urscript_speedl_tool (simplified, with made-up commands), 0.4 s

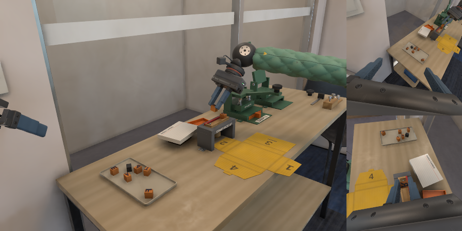R 137 319 892, -55 77 -33, -67 -17 72, 21. L -298 178 425, 15 63 76, 97 4 -22, 110. Camera 478, -2 37 93, 100 4 0

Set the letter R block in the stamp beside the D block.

right: speedl(in_tool([-0.105, -0.010, 0.004, 0.02, 0.00, -0.01]), a=5)
right: rq_move(255)
left: speedl(in_tool([0.000, 0.001, -0.001, 0.00, 0.00, 0.00]), a=5)
left: rq_move(0)
